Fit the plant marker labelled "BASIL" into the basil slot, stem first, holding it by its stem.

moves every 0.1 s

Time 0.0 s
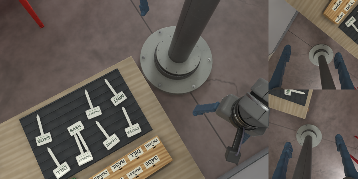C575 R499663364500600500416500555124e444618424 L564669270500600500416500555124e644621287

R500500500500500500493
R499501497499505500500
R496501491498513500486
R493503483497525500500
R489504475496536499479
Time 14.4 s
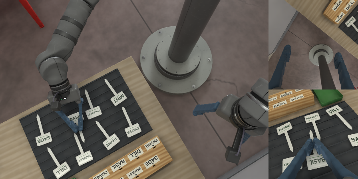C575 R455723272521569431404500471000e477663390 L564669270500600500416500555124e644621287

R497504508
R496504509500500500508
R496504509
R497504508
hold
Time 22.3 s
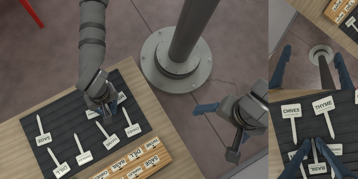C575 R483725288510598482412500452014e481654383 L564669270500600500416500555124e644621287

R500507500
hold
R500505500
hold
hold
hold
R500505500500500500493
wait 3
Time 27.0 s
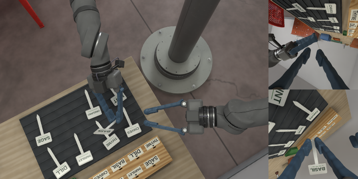C575 R491700276521561424593464496008e460658408 L513687277404527501503512401017e655650295

R509499490479476530500 L477511489517477508500
R508500491481480527500 L479510490514481506500
R506500493485485521500 L484509491510485504500
R505501495489489516500 L488507492507490503500
L493504494504494501500
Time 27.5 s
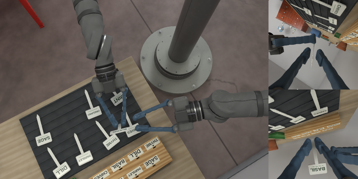C575 R494700273522550416597498524008e460660409 L505691273404521483523530407017e648650292

hold
hold
R500500500499500500500 L500501500500499500500
hold
hold
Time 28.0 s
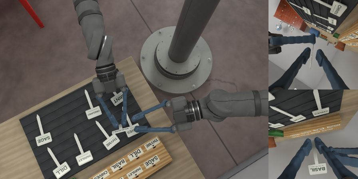C575 R494701273522549416597500525008e460660409 L505691273404521482524531408017e646650292

hold
L493499498
L486499497
L478499494501501499500
L474500493
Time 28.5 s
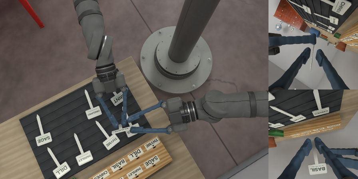C575 R494701273522549416597500525008e460661409 L500691272404522482524531408017e643650291

L473500493
L475501494501500499500
L480502495
L486501496
L492501498
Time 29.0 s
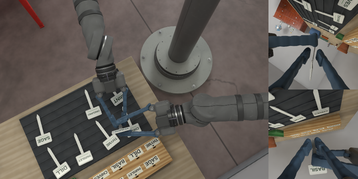C575 R494701273522549416597500525008e460660409 L492691270404523483524532408017e634650290

hold
hold
hold
L499500501500500500483
hold
hold
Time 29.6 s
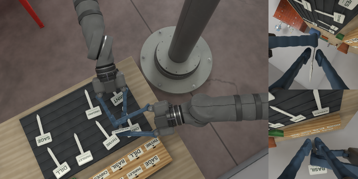C575 R494701273522549416597500525008e460660409 L491691270404523483524532408003e633650289

L500500500
hold
hold
hold
hold
R500500500500500500526
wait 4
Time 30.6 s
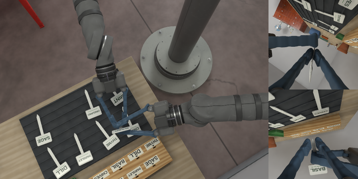C575 R494701273522549416597500525012e460660409 L491691270404523483524532408001e633650289

hold
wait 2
R500499501 L501500497
R499497503 L502499491498499499500
R498495507 L503499480496497499500
R497493511 L503499469493494498500
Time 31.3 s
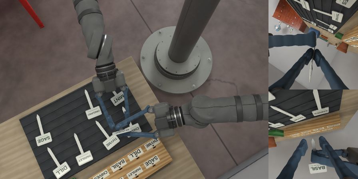C575 R494700274522549416597500525034e459660410 L492691269404523482525531408001e633649289

R496492515 L502501457491491497500
R496491516 L500503447488488495500
R495491517 L499507442487486494500
R495490516 L498510443485485493500
R496491515 L498514450486486493500
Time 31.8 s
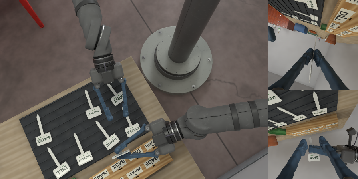C575 R492697280522549416597500525034e456659415 L491693248410524464540514409001e626646288

R497493512 L498517460488487493500
R498495508 L498518471491490495500
R499497505e496494504 L499518483494493496500
L499514492
L500509497
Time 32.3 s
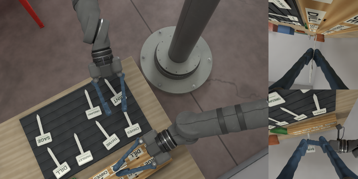C575 R491694283522549416597500525034e454658418 L491699237417525450551500414001e618646288

hold
hold
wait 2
L500501500
L500503500
L501505500
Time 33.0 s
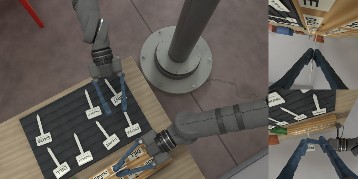C575 R491694283522549416597500525034e453658418 L491700237417525450552500414001e617647289

L501506500
L501506500
L500506500
L500505500
L500504499
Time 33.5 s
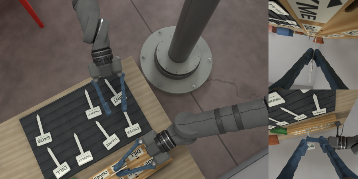C575 R491694283522549416597500525034e453658418 L491703237417525450552500414001e617649289

L500503499
L500503499
L500504500
L500505500
L500506500
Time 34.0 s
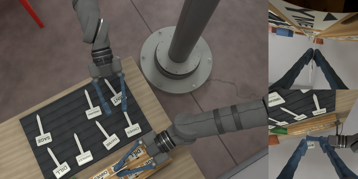C575 R491694283522549416597500525034e453658418 L491704236417525450552500414001e617650290

L500507500
L500508500
L500508500
L500507500
L500507501
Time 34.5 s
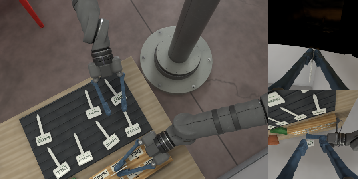C575 R491694283522549416597500525034e453658418 L491707236417525450552500414001e616653291

L500508501
L500508501
L500508500
L500507500
L500507500
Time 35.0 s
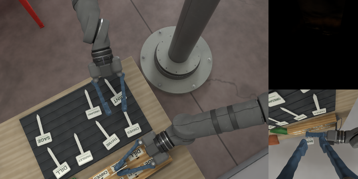C575 R491694283522549416597500525034e453658418 L491710237417525450552500414001e616656292

L500506500
L500504500
L500504500
hold
L500503500
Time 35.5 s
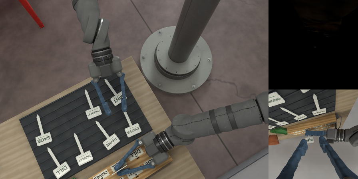C575 R491694283522549416597500525034e453658418 L491712237417525450552500414001e615657292

hold
hold
L500500500
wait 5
L500500500500500500529
hold
hold
hold
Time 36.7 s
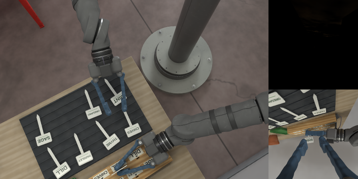C575 R491694283522549416597500525034e453658418 L491712237417525450552500414001e615657292

hold
hold
hold
hold
L503499501
L508498504
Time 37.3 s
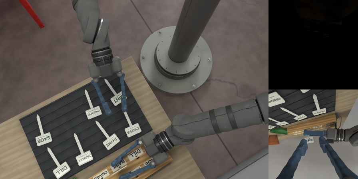C575 R491694283522549416597500525034e453658418 L491712237417525450552500414035e615657292

L515492509
L523484515
L529472519
L532459520
L529454518
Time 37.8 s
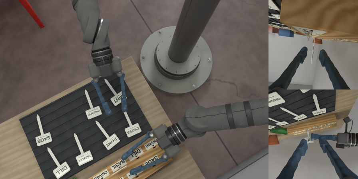C575 R491694283522549416597500525034e453658418 L500704242417525449552500415035e626650289

L522456514
L514467509e520473496
L507480505e510483498
Le504491499
L501497501
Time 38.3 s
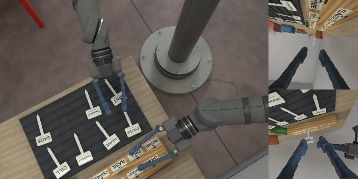C575 R491694283522549416597500525034e453658418 L506692246417525450552500415035e635640287

hold
hold
hold
hold
hold
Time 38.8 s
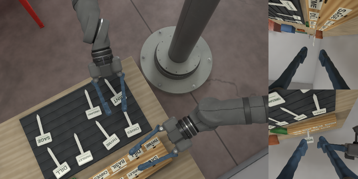C575 R491694283522549416597500525034e453658418 L506692246417525450552500414035e635640287

hold
hold
hold
hold
hold
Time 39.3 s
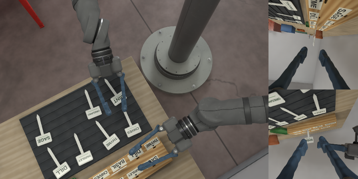C575 R491694283522549416597500525034e453658418 L506692246417525450552500414035e635640287

done
